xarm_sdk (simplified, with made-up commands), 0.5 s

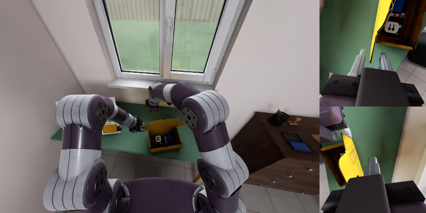R 511 69 1024, 35 17 -92, 91 15 38, 0. L 449 139 907, 35 -32 -88, -94 -18 -30, 36. Base. Camera 24 3 1519, 72 2 -69, 3 -100 0
right.set_servo_cartesian([510.5, 69.3, 1023.7, 157.5, -6.0, 102.0])
right.set_gripper_position(0)
left.set_servo_cartesian([449.3, 138.8, 907.4, -161.1, -21.1, -85.9])
left.set_gripper_position(326)
base.move(0.0, 0.0, 0.0)

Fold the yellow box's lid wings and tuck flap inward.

right.set_servo_cartesian([511.0, 69.3, 1023.4, 157.6, -6.1, 102.0])
left.set_servo_cartesian([453.0, 139.4, 908.2, -161.9, -21.1, -85.6])
left.set_gripper_position(0)
base.move(-0.1, 0.1, 0.0)
